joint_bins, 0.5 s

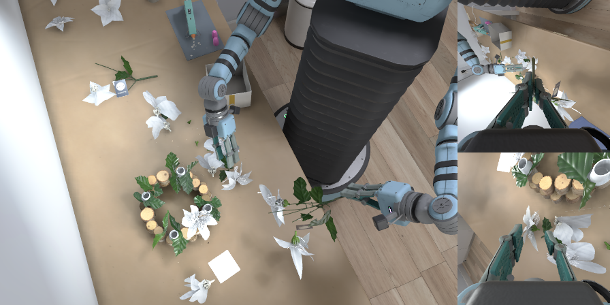R joints 11 19 76 43 -65 5, 453 -260 99, 42 33 -85, -17 -89 -43, 42. L joints 53 4 47 48 -108 157, 494 90 291, -16 -68 -71, 47 59 -66, 3. Torso joints 476. Camera 869 -63 1230, -35 -16 -92, -39 92 -1

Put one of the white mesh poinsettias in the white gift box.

130 125 123 127 129 134 89 128 129 128 129 128 132 1 128
